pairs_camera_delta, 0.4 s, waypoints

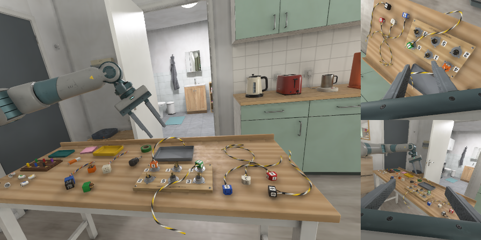R 229 23 68, -52 -11 85, 84 -25 48, 128. L -94 38 632, 56 78 28, -75 62 -21, 54. Camera 1233, -12 -95 -28

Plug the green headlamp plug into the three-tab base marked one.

R: position x=-1 y=+0 z=+0 rotation rx=+0.1 ry=+0.0 rz=+0.0 | L: position x=+45 y=+7 z=-15 rotation rx=+23.0 ry=+15.7 rz=+11.1
